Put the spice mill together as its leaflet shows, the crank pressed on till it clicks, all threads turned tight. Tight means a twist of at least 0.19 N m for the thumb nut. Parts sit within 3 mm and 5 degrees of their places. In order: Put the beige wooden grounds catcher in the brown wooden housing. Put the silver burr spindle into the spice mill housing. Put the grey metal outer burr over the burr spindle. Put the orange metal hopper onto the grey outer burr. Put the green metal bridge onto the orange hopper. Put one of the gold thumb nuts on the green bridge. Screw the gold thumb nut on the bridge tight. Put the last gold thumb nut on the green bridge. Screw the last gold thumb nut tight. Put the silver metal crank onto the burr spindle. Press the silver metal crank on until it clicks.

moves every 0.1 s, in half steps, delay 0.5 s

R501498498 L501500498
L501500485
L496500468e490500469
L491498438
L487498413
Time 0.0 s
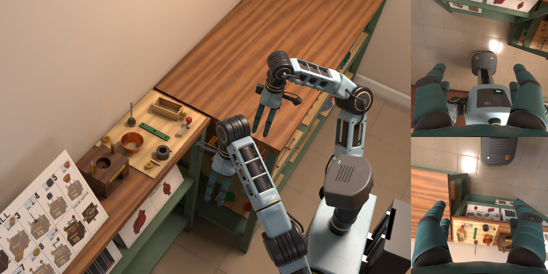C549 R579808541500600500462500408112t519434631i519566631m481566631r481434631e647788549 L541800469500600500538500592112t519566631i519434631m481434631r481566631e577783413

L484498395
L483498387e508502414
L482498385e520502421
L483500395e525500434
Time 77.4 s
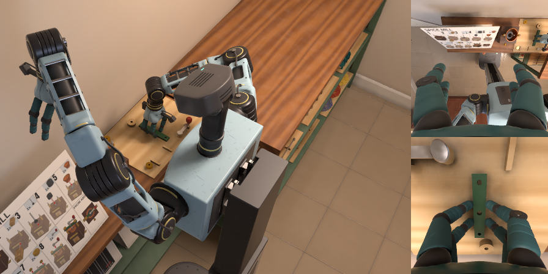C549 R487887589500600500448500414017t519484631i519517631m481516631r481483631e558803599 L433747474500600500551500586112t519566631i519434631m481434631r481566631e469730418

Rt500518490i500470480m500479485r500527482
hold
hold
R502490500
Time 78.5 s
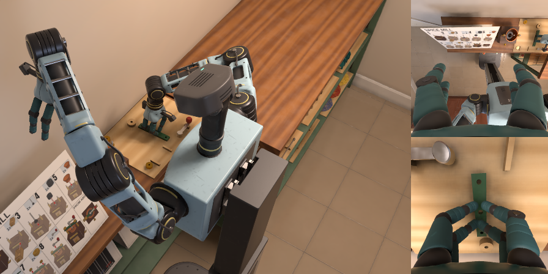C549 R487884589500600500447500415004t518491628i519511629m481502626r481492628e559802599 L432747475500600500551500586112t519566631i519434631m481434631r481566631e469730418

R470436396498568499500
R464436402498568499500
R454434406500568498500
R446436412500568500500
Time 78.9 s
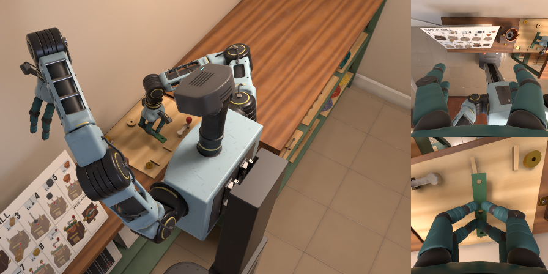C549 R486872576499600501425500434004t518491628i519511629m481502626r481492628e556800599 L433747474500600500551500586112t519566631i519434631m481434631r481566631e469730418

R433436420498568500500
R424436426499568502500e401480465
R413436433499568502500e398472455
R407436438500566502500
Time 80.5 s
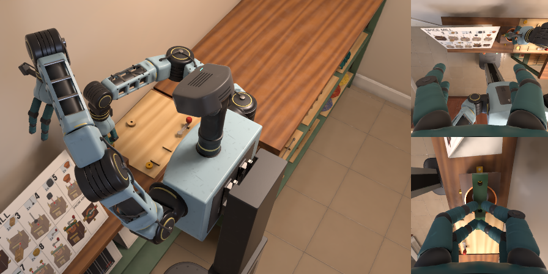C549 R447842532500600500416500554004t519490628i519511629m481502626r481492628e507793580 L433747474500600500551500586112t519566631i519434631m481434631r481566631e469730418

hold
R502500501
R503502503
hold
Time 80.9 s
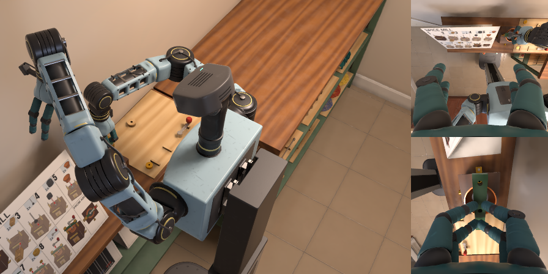C549 R447843533500600500417499555004t519490628i519511629m481502626r481492628e507793580 L433747474500600500551500586112t519566631i519434631m481434631r481566631e469730418

hold
hold
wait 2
R502502500500494500500
R502506500500492500500
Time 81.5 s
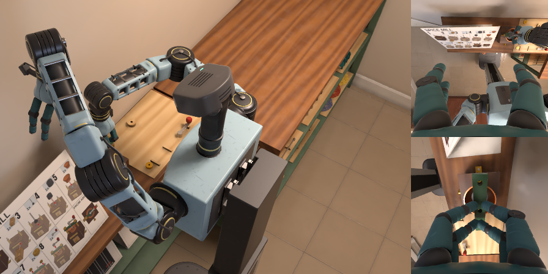C549 R447843533500600500417499555004t519490628i519511629m481502626r481492628e508793580 L433747474500600500551500586112t519566631i519434631m481434631r481566631e469730418

R502510501500492500500
R502510501
hold
R502504500
hold
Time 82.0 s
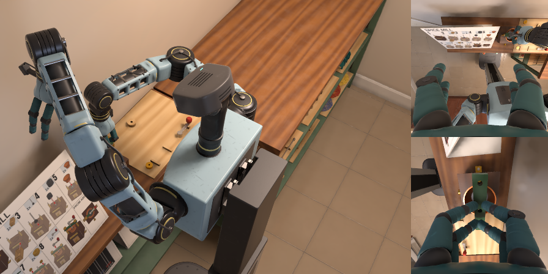C549 R447843533500600500416500554004t519490628i519511629m481502626r481492628e508793580 L433747474500600500551500586112t519566631i519434631m481434631r481566631e469730418

hold
hold
hold
hold
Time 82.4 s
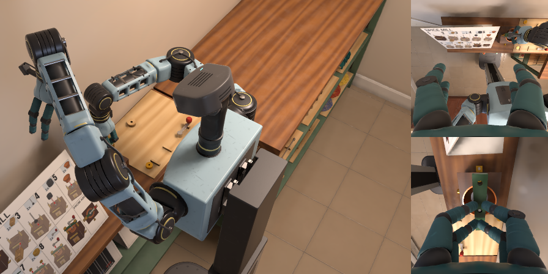C549 R447845533500600500414500551005t519490628i519511629m481502626r481492628e508794580 L433747474500600500551500586112t519566631i519434631m481434631r481566631e469730418

R503498497
hold
hold
R501498498
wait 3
R502504500
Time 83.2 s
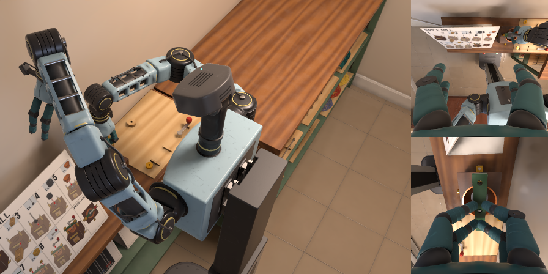C549 R447845533500600500414500551005t518490628i519511630m481502626r481492628e508794580 L433747474500600500551500586112t519566631i519434631m481434631r481566631e469730418

R502508500
R502512500
R502512500
R502512500
R502512500
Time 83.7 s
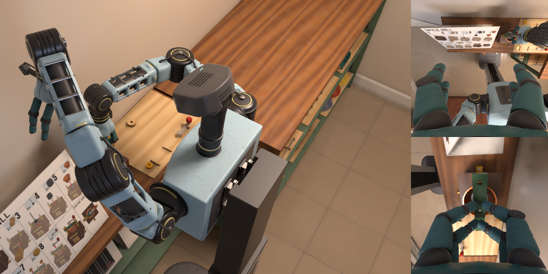C549 R447845533500600500414500551005t519490628i519511630m481502626r481492628e508794580 L433747474500600500551500586112t519566631i519434631m481434631r481566631e469730418

R502512500
R504510499
R504506499
hold
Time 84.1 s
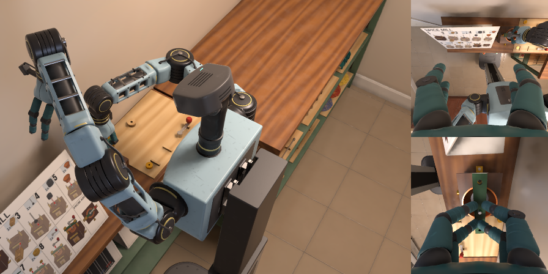C549 R447847533500600500414500551005t518490628i519511630m481502626r481492628e508795580 L433747474500600500551500586112t519566631i519434631m481434631r481566631e469730418

R502500500
hold
hold
R502502500
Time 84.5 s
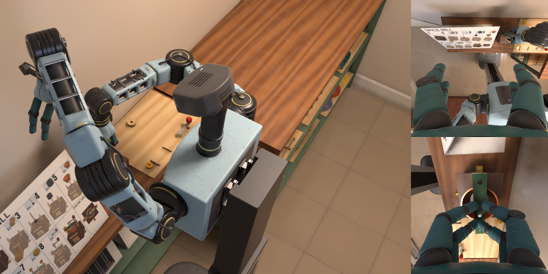C549 R447849533500600500414500551005t518490628i519511630m481502626r481492628e508796580 L433747474500600500551500586112t519566631i519434631m481434631r481566631e469730418

R502506500
R502512500
R502514500
R502516500
R502514500
R504510499
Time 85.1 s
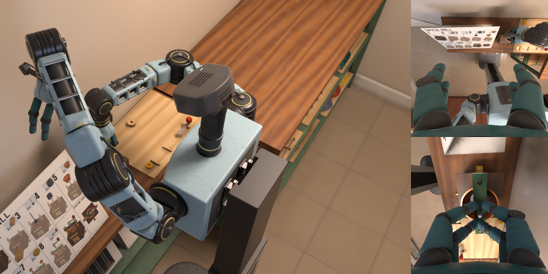C549 R447850533500600500414500551005t518490628i519511630m481502626r481492628e508796580 L433747474500600500551500586112t519566631i519434631m481434631r481566631e469730418

hold
hold
hold
Rt500516492i500472482m500482488r500524485
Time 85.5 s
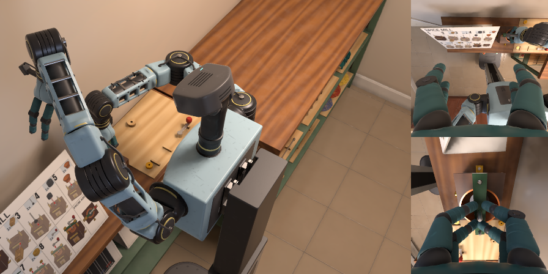C549 R447853533500600500414500551005t518490628i519511630m481502626r481492628e508798580 L433747474500600500551500586112t519566631i519434631m481434631r481566631e469730418

Rt500504498i500487493m500497498r500509496
R502500500t500490502i500506500m500516504r500490502
Rt500485503i500514502m500522506r500483504
Rt500484503i500517503m500520505
Rt500491501i500513502m500514503r500483503
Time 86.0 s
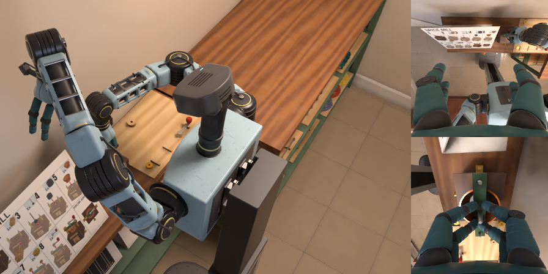C549 R447853533500600501414499551005t518490628i519511629m481502626r481492628e508798580 L433747474500600500551500586112t519566631i519434631m481434631r481566631e469730418

Rt500497500i500505501r500493501
Ri500501500
Rt500501500m500501500
Rr500501500
